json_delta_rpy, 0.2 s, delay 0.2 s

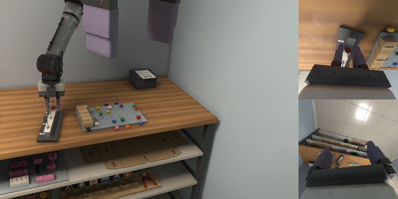R 632 -125 528, 0 0 -100, 0 -100 0, 94. L -60 205 60, 0 0 -100, 61 80 0, 28. Base. Camera 855 -385 610, -54 73 -43, 78 62 8

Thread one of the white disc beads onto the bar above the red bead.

{"left": {"position": {"x": 5.0, "y": 11.1, "z": 34.9}, "rotation": {"roll": -0.3, "pitch": 0.3, "yaw": -2.7}}}
